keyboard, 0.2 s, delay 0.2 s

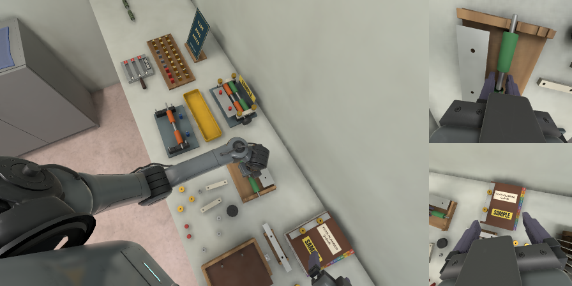R 337 700 -127, 38 82 43, 75 0 -66, 94. L 145 870 206, 0 100 0, -92 0 -39, 26. Base. Head 42 69. Camera 902, 0 93 36, 100 0 0

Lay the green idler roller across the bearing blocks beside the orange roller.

L> x23
